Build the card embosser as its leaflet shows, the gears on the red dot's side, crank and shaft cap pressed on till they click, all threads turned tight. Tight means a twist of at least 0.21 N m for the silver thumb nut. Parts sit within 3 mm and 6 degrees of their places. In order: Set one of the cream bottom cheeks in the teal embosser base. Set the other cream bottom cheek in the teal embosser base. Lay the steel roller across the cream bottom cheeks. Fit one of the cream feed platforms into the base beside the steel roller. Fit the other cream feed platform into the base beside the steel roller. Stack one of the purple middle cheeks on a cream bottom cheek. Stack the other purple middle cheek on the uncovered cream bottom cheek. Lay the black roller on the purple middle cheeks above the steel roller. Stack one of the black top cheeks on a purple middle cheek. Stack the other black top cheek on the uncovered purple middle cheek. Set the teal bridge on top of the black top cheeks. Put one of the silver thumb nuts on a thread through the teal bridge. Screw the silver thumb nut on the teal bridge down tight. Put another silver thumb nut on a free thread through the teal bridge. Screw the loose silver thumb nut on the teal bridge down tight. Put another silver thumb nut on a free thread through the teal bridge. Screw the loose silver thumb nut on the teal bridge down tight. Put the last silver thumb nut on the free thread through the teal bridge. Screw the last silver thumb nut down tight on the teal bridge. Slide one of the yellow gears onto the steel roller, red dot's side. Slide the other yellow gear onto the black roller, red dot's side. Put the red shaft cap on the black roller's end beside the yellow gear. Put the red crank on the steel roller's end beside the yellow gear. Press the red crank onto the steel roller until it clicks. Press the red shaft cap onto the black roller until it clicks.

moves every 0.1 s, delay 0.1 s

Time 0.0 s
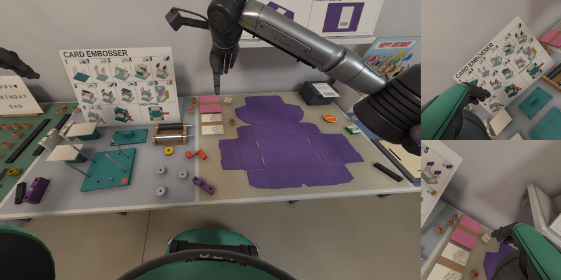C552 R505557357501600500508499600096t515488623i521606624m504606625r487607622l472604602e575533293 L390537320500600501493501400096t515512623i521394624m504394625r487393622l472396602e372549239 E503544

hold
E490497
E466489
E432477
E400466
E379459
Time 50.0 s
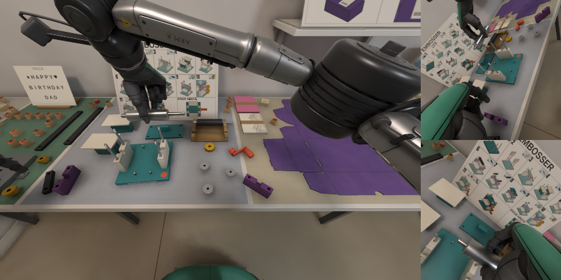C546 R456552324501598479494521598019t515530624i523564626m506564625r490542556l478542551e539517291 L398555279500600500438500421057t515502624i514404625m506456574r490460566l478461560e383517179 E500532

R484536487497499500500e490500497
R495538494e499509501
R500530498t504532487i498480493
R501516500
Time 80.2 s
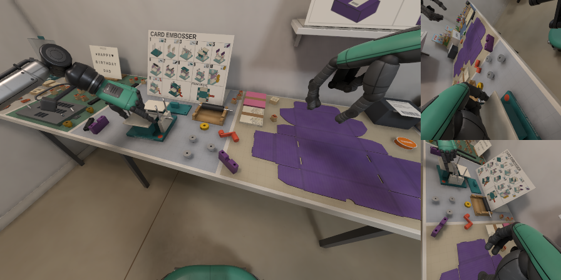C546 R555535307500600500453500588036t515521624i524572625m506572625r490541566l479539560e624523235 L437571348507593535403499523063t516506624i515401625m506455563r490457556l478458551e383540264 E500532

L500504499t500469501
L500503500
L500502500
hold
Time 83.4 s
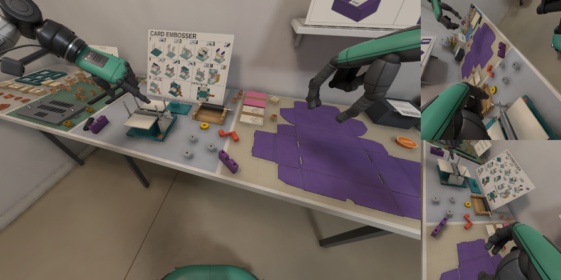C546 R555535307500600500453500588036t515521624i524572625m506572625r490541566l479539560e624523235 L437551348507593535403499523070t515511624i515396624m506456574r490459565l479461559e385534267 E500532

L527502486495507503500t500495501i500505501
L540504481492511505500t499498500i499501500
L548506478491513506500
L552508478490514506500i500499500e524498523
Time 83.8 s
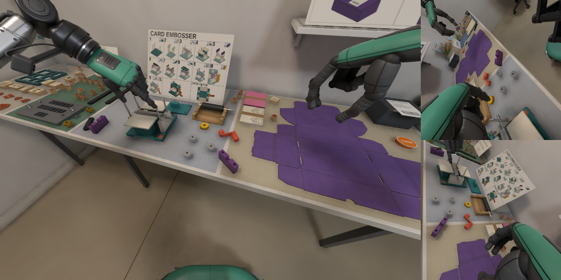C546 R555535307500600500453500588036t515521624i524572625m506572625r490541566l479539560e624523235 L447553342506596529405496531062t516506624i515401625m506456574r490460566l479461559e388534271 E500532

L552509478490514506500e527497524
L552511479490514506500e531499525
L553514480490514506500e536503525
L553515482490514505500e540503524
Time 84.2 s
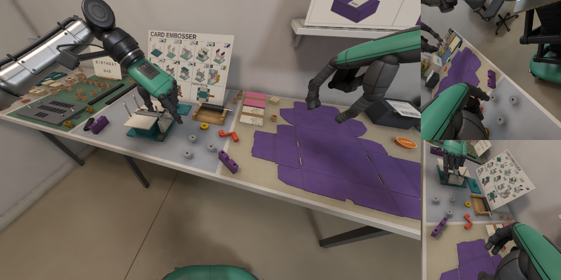C546 R555535307500600500453500588036t515521624i524572625m506572625r490541566l479539560e624523235 L468557333501599514414493550063t515507624i515400625m506456574r490460566l479461559e399534281 E500532

L553515482490513505500
L552517481490513506500
L552518482491514506500
L552519482491514505500
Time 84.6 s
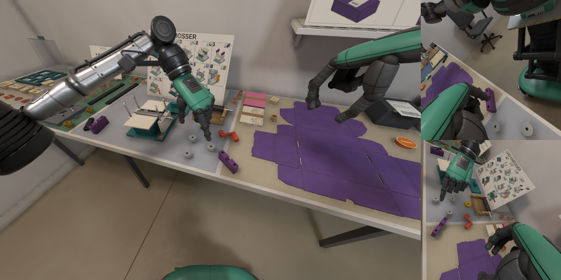C546 R555535307500600500453500588036t515521624i524572625m506572625r490541566l479539560e624523235 L490564324493600501426495567063t515507624i515400625m506456574r490460566l479461559e418535290 E500532

L549518483491513505500e554502509
L540515486493510504500e547500505
L530511490495507503500e536497502
L515506494497504501500e519497500
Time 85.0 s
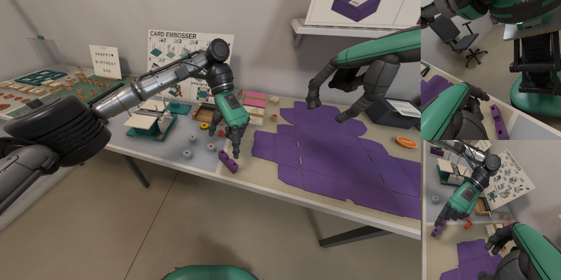C546 R555535307500600500453500588036t515521624i524572625m506572625r490541566l479539560e624523235 L509571317485598490440499580063t515507624i515400625m506456574r490460566l479461559e440536294 E500532

hold
L500499500
hold
L500502500
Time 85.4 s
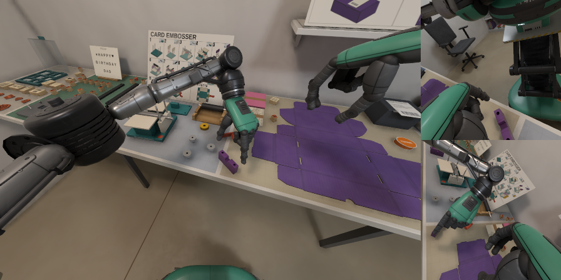C546 R555535307500600500453500588036t515521624i524572625m506572625r490541566l479539560e624523235 L513573315483598488443500582063t515507624i515400625m506456574r490460566l479461559e445536294 E500532

L498511498
L497520497
L497525497
L498522499
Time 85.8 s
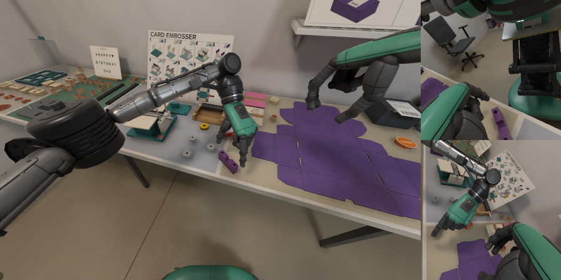C546 R555535307500600500453500588036t515521624i524572625m506572625r490541566l479539560e624524235 L513577315483598488443500582063t515507624i515400625m506456574r490460566l479461559e444538294 E500532

L499513499501501500500
hold
L500500499
hold
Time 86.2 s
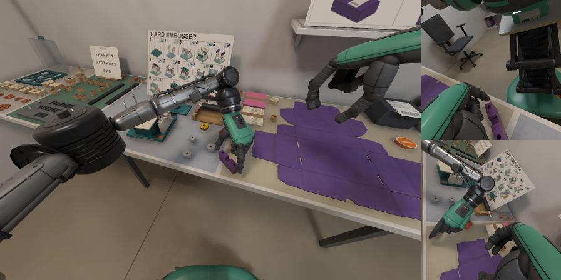C546 R555535307500600500453500588036t515521624i524572625m506572625r490541566l479539560e624523235 L512583314483598489443500582063t515507624i515400625m506456574r490460566l479461559e443541293 E500532

L500500500
Lt501499500
Lt501493500i500505500
Lt500493500
Lt500494500i500505500
Lt500493500i500504500
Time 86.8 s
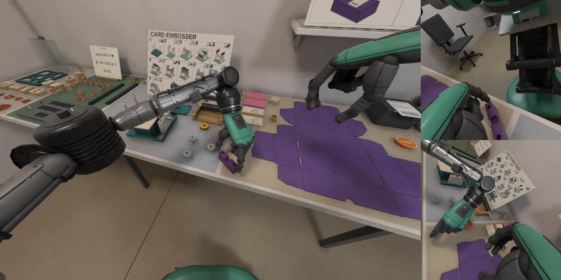C546 R555535307500600500453500588036t515521624i524572625m506572625r490541566l479539560e624523235 L512583315483598489443500582056t515501624i515405626m506456574r490460566l479461559e443541294 E500532

Lt500493500i500505500
Lt500493500
Li500504501
Lt500486500i500513501m500500497r500500498l500499498
Lt501478499i501523500r500500497l501500497
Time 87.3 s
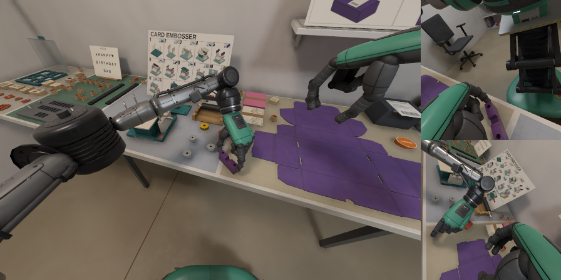C546 R555535307500600500453500588036t515521624i524572625m506572625r490541566l479539560e624523235 L512583314483598489443500582049t515495624i515407625m506456574r490460566l479461559e443541294 E500532

Lt501475498i501525499m500500497l501499497
Li502525499m500500497r500500497l501499497
Lm500500497r500500497
Lt502475498m500500497l500500498
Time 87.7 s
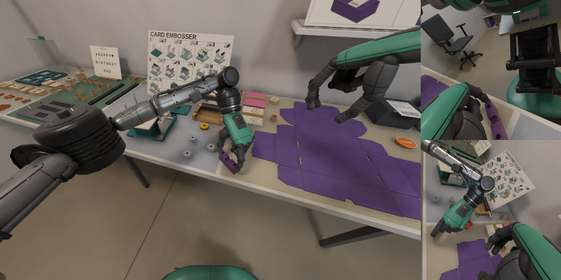C546 R555535307500600500453500588036t515521624i524572625m506572625r490541566l479539560e624523235 L512583314483598489443500582046t515494624i515409626m506456570r490460562l479460555e443541294 E500532

Lm500500497r500500497l500500498
hold
L500490500500499500500m500500497r500499497l500499498
L499476500500498500500
L498468501500494500500m500500497l500499498e493484502
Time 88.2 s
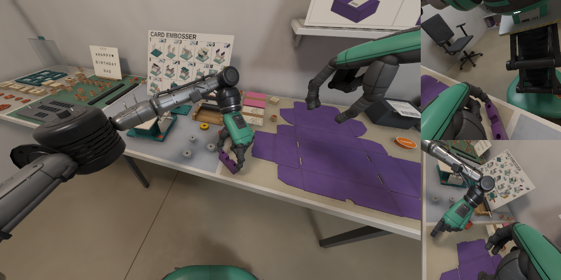C546 R555535307500600500453500588036t515521624i524572625m506572625r490541566l479539560e624523235 L512582314483598489443500582046t515494624i516409626m506456566r490460558l479460553e443541294 E500532

L496469503500487500500m500499498r499499499
L493475506500482500500
L490481507499480500500
L488486508499480500500r500499499l500499500
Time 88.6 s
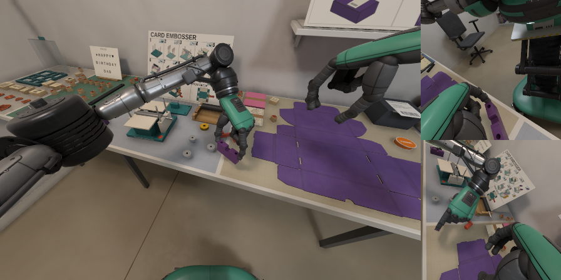C546 R555535307500600500453500588036t515521624i524572625m506572625r490541566l479539560e624524235 L511571315485598487433499574047t515494624i516409626m506456563r490459557l478459551e438536294 E500532

L487488509500480500500
L485489511500480500500
L483489512500480500500e473495495
L482491512500480500500e473494494
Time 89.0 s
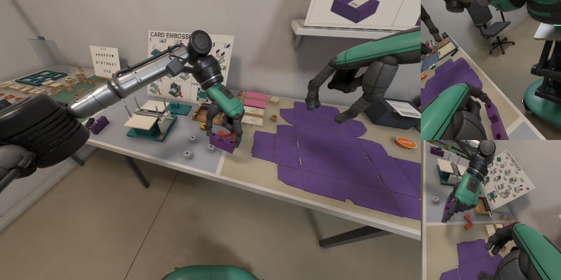C546 R555536307500600500453500588036t515521624i524572625m506572625r490541566l479539560e624524235 L506565319490598482413500549047t515494624i516409626m506455563r490458556l478458551e427535293 E500532

L481492513500480500500
L481492514500480500500
L480492514500480500500
L480492514500480500500
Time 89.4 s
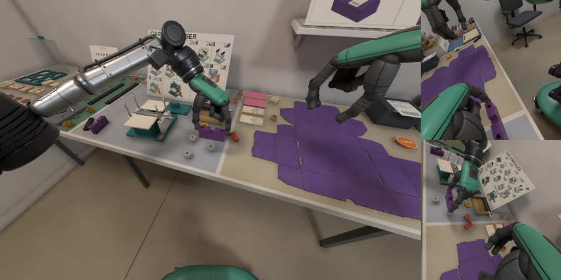C546 R555535307500600500453500588036t515521624i524572625m506572625r490541566l479539560e624523235 L498561325496598480402500522047t515494624i516409626m506455563r490458556l478458551e416533290 E500532

L479492514500480500500
L479493515500480500500
L479493514500480500500
L479493515500480501500e481493489
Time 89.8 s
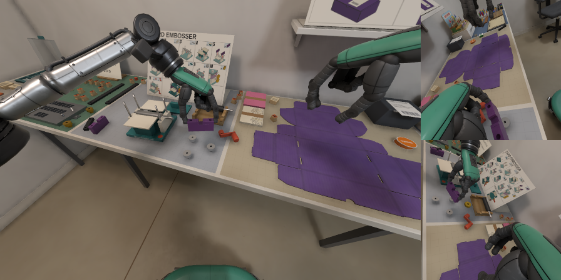C546 R555535307500600500453500588036t515521624i524572625m506572625r490541566l479539560e624523235 L490558331502598480400500493047t515494624i516409626m506455563r490458556l478458551e407533286 E500532

L479492514501480501500e482491489
L480492514501480500500e483493488
L480492514500480500500t503475498i500525499m500500499r500499500
L480492514500480500500
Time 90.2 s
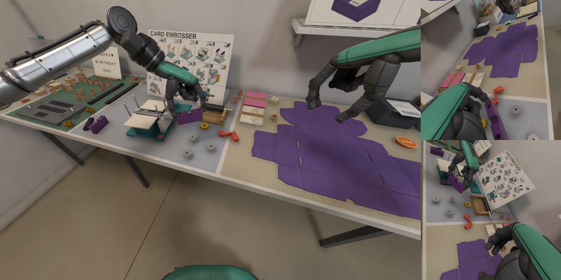C546 R555535307500600500453500588036t515521624i524572625m506572625r490541566l479539560e624523235 L482555337507598482406500465047t515494624i516409626m506455563r490458556l478458551e400530281 E500532

L480492513500480500500
L481492513500480500500
L480492513500480501500
L481493513501480501500
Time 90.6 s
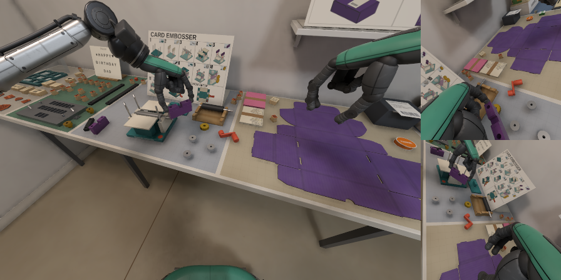C546 R555536307500600500453500588036t515521624i524572625m506572625r490541566l479539560e624524235 L474552343513598484421500439047t517494624i514409626m506455562r490457556l478458551e394528277 E500532

L481493513501480500500
L481494513500480500500t500475498i503525499
L481494513500480500500e494492494
L480495513500480500500e495492495
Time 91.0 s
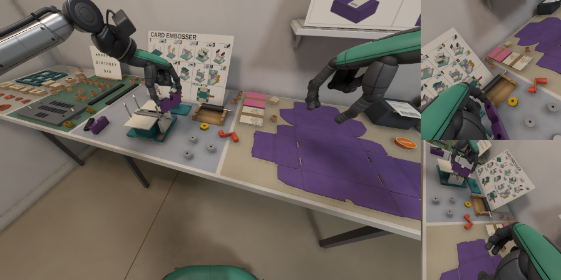C546 R555536307500600500453500588036t515521624i524572625m506572625r490541566l479539560e624524235 L466550349517598489441501419047t517494624i514409626m506455562r490457556l478458551e391527274 E500532

L480496513500480500500e495494494
L480497513501481500500
L482498512501482501500
L487499509500486501500
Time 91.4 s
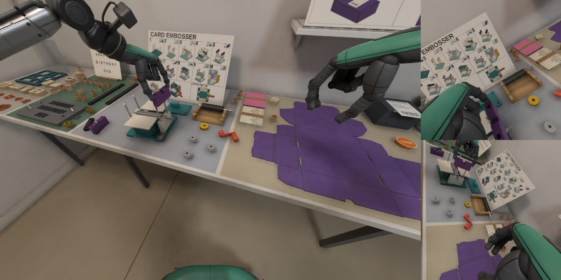C546 R555535307500600500453500588036t515521624i524572625m506572625r490541566l479539560e624524235 L458548355520598494467501406047t516494624i515409626m506455562r490457556l478458551e389524271 E500532

L494499505t500475498
hold
hold
L500499499
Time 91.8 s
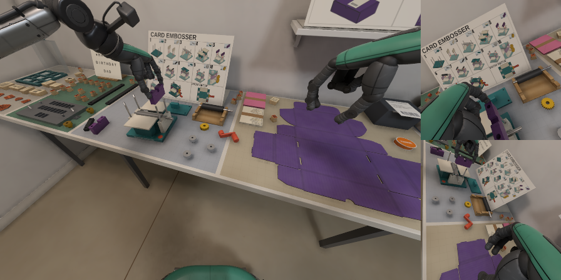C546 R555536307500600500453500588036t515521624i524572625m506572625r490541566l479539560e624524235 L455548358520598496479501402047t515494624i515409626m506455562r490457556l478458551e388524271 E500532

hold
hold
L500502500
L500504500501500500500
L500505500
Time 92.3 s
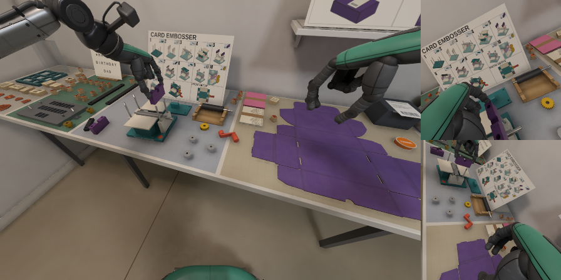C546 R555536307500600500453500588036t515521624i524572625m506572625r490541566l479539560e624524235 L455548358520598497478501402047t515494624i515409626m506455562r490457556l478458551e388524271 E500532

L500504500
L501504500
L501504500
L500504500
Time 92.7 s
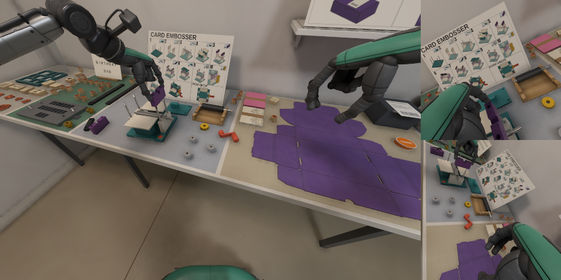C546 R555536307500600500453500588036t515521624i524572625m506572625r490541566l479539560e624524235 L455550358520598497478502402047t515494624i515409626m506455562r490457556l478458551e388524271 E500532

L500504500
L500504499
L500504499
L499505500
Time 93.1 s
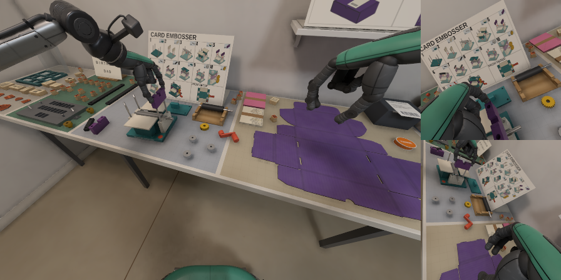C546 R555536307500600500453500588036t515521624i524572625m506572625r490541566l479539560e624524235 L455552358520598497478502402047t515494624i515409626m506455562r490457556l478458551e388525271 E500532

L500505500
L500505500
L500504500
L500504500
